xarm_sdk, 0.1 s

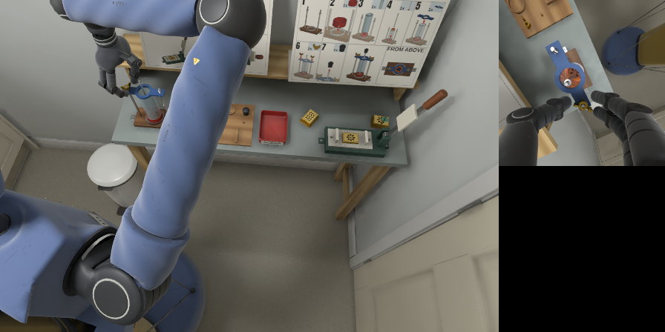R 566 170 1015, -3 0 -100, -99 15 3, 35, tips 0 -30 177, 15 25 177, -15 32 178. Base. Camera 109 -490 1856, 40 19 -90, 44 -90 1
arm.set_servo_cartesian([565.9, 170.3, 1014.6, 178.4, -0.2, -98.6])
arm.set_gripper_position(196)
arm.move_thumb(0.0, -29.6, 176.8)
arm.move_index(15.2, 24.6, 177.3)
arm.move_middle(-15.2, 31.6, 178.1)
base.move(0.0, 0.0, 0.0)

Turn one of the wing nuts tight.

arm.set_servo_cartesian([565.7, 170.1, 1014.9, 178.4, -0.2, -98.6])
arm.set_gripper_position(243)
arm.move_thumb(0.0, -33.4, 176.7)
arm.move_index(15.2, 31.6, 178.1)
arm.move_middle(-15.2, 32.9, 178.1)
